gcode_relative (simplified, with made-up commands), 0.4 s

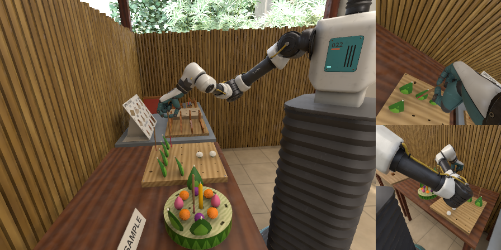R 444 -504 256, 7 -6 -100, 70 -71 9, 0, tips 17 35 106, 19 53 108, 7 43 69, -10 41 61, -22 40 55. Base. Camera 888 131 493, -62 -71 -33, -74 67 -4

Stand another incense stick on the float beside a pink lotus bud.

G91 G1 X33.7 Y103.5 Z-2.4 A0.1 B-0.3 C10.2 S0.6
